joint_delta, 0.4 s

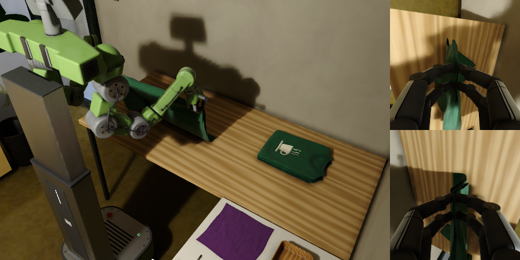R joints 19 -23 71 77 143 127 -61, 521 -311 289, 42 0 -91, -91 0 -42, 0, tips 18 -9 144, 18 7 143, -18 8 144, -18 -8 144. L joints 17 -17 58 89 137 135 -64, 518 303 292, 42 1 -91, 91 0 42, 0, tips 18 9 144, 18 -7 143, -18 -8 144, -18 9 144. Torso joints 806. Base. Camera -651 -1101 1305, 63 44 -64, 57 -82 0

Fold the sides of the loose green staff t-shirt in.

R529443554600531518488500t500529481i500461469m500459468r500540470 L530459550593528526483500t500471481i500539470m500540469r500459470 T504 B500500500
